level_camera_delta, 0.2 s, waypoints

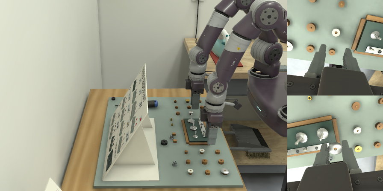R 223 684 1302, 0 100 1, -2 -1 100, 29. L 251 700 1066, -1 100 1, -1 -1 100, 37. Base. Camera 781, 0 44 90, 100 0 0

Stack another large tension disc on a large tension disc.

R488488474499500500495 L515510446499500499500 B500500500
